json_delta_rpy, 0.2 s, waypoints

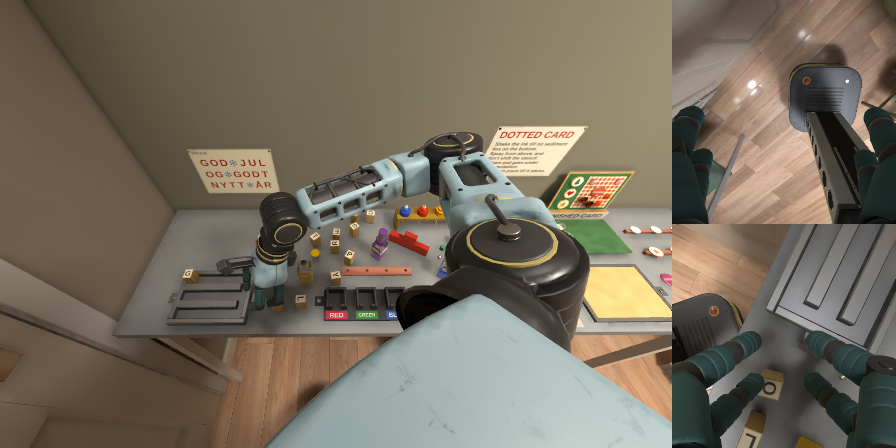R 392 -110 76, 14 37 -92, 95 -32 1, 32, tips 19 -24 131, 19 24 131, -19 24 131, -19 -24 131. L 281 258 297, 0 0 -100, 0 -100 0, 112, tips 19 66 131, 19 -66 131, -19 -66 131, -19 66 131. Base. Head -46 50. Camera 106 -55 595, 45 -46 -77, -71 -70 0

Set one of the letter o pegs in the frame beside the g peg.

{"right": {"position": {"x": -15.6, "y": -9.8, "z": 2.0}, "rotation": {"roll": 2.8, "pitch": 0.0, "yaw": -14.7}, "grip": 0.29, "index": {"index_x": 0.0, "index_y": 0.3, "index_z": -0.1}, "middle": {"middle_x": 0.0, "middle_y": -0.5, "middle_z": -0.4}, "ring": {"ring_x": 0.0, "ring_y": 0.5, "ring_z": -0.6}}, "left": {"position": {"x": 0.4, "y": 0.4, "z": -0.3}, "rotation": {"roll": 0.1, "pitch": -0.1, "yaw": 0.0}}, "base": {"forward": 0.5, "left": 0.3, "turn_left": 0.0}}
